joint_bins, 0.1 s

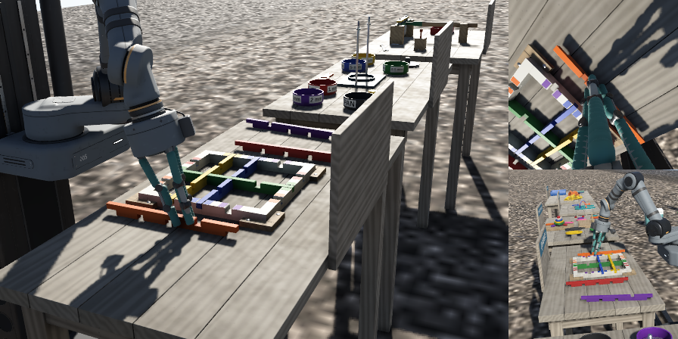R joints -33 80 24 109 11 42 -74, 517 -163 26, 30 0 -95, 1 -100 0, 20. Torso joints 619. Base. Camera 1056 -982 492, -40 84 -36, 91 42 -2

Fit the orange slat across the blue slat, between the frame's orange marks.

131 125 120 126 120 139 131 0 128 128 128 128
